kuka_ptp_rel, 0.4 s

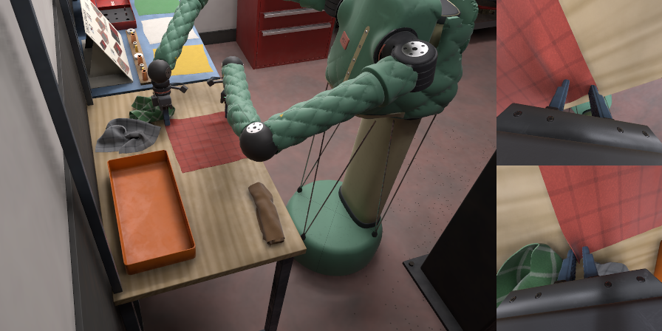R joints 91 42 -113 95 -81 55 -132, 810 -180 866, -1 26 -96, -1 96 26, 14. L joints 76 11 -100 110 70 -88 -116, 549 -172 866, 5 7 -100, -61 -79 -8, 38. Torso joints 733. Base. Camera 967 1176 2011, -25 -65 -72, -95 31 5

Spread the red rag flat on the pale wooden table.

R: PTP_REL {A1 -0.04, A2 0.59, A3 0.09, A4 0.03, A5 0.07, A6 0.17, A7 -0.58}
L: GRIP(38.0)
